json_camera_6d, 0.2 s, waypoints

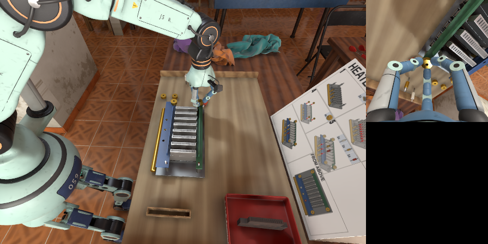R 62 -83 676, 4 64 77, -100 6 1, 19, tips 0 -18 146, 16 8 146, -15 9 146. Base. Camera 566, -3 -63 -77
{"arm": {"position": [0.062, -0.083, 0.676], "rotation": [0.040, 0.768, -0.639, -0.998, 0.056, 0.006], "gripper": 0.019, "thumb": [0.000, -0.018, 0.146], "index": [0.016, 0.008, 0.146], "middle": [-0.015, 0.009, 0.146]}, "base": [0.000, 0.000, 0.000]}

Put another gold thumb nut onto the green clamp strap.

{"arm": {"position": [0.062, -0.083, 0.676], "rotation": [-0.748, 0.529, -0.401, -0.662, -0.559, 0.499], "gripper": 0.005, "thumb": [0.000, -0.011, 0.143], "index": [0.006, 0.003, 0.142], "middle": [-0.007, 0.003, 0.142]}, "base": [0.000, 0.000, 0.000]}
